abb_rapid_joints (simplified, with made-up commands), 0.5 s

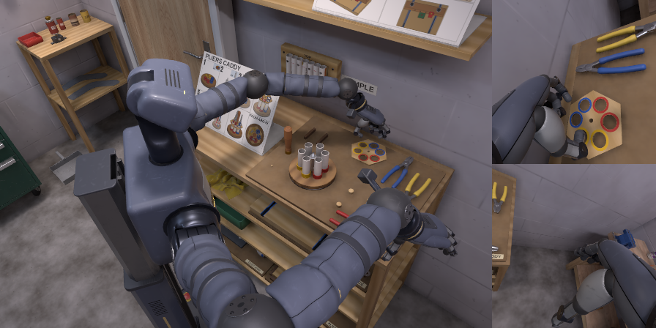R joints -11 126 19 114 100 -49 42, 505 -328 306, 0 0 -100, 100 0 0, 96, tips 15 -12 123, 21 106 124, 4 106 125, -13 107 122, -28 104 102. L joints 85 30 -92 51 94 -47 -8, 744 223 89, -1 0 -100, -89 45 1, 33, tips 15 -14 110, 15 -80 112, 6 -44 74, -10 -40 66, -21 -39 59. Torso joints 712. Base. Camera 113 -656 1004, 13 70 -70, 96 -27 -9
T_ROB_R: MoveAbsJ [-11.3,126.5,18.6,114.4,100.5,-49.3,41.8], v10, fine, tool0;
T_ROB_R: g_MoveTo 96.0;
T_ROB_R: Set_thumb [14.9,-12.0,123.1];
T_ROB_R: Set_index [21.1,105.6,124.2];
T_ROB_R: Set_middle [4.0,106.3,125.3];
T_ROB_R: Set_ring [-12.5,106.7,121.6];
T_ROB_R: Set_little [-28.1,104.4,102.2];
T_ROB_L: MoveAbsJ [84.5,30.4,-92.3,51.3,94.2,-46.7,-7.6], v10, fine, tool0;
T_ROB_L: g_MoveTo 32.8;
T_ROB_L: Set_thumb [15.4,-14.1,110.4];
T_ROB_L: Set_index [15.1,-80.2,112.3];
T_ROB_L: Set_middle [6.1,-43.7,73.7];
T_ROB_L: Set_ring [-10.1,-40.4,65.7];
T_ROB_L: Set_little [-21.2,-39.1,59.3];
Set_torso [711.6];
Set_base [0.0,0.0,0.0];

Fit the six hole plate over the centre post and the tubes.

T_ROB_R: MoveAbsJ [-11.4,126.4,18.5,114.5,100.2,-49.1,42.0], v10, fine, tool0;
T_ROB_L: MoveAbsJ [79.0,26.7,-91.9,43.7,96.7,-41.9,-14.4], v150, fine, tool0;
T_ROB_L: g_MoveTo 30.8;
T_ROB_L: Set_thumb [15.4,-13.0,109.1];
T_ROB_L: Set_index [15.4,-80.6,110.3];
T_ROB_L: Set_middle [6.1,-43.6,75.0];
T_ROB_L: Set_ring [-10.0,-40.2,66.9];
T_ROB_L: Set_little [-20.4,-39.1,59.6];
Set_torso [713.8];
Set_base [-0.1,0.0,0.0];
